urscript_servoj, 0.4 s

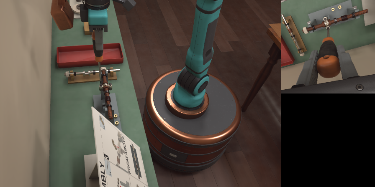R joints -20 4 72 0 104 35, 630 212 1184, 0 0 -100, 25 97 0, 31. Camera 783 827 1684, -29 -59 -75, -93 36 8
servoj([-0.3556, 0.0669, 1.2520, 0.0020, 1.8205, 0.6039])
rq_move(183)

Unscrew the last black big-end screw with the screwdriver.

servoj([-0.3598, 0.0671, 1.2525, -0.0016, 1.8182, 1.4997])
rq_move(254)
